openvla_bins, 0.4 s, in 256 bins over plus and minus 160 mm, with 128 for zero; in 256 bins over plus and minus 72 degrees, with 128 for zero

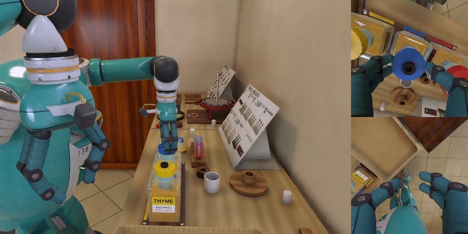R -148 92 355, 0 94 33, -67 25 -70, 32, tips 0 -25 145, 12 24 146, -12 24 146. L -28 88 785, -1 94 34, -27 -33 91, 53, tips 0 35 145, 12 -34 147, -12 -36 147. Base. Camera 544, 0 -94 -34

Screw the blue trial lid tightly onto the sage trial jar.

128 128 128 128 128 128 64 128 128 128 128 128 128 128 128 128 128 128 128 128 128 128 139 128 135 128 128 123 128 128 124 128 128 128 128
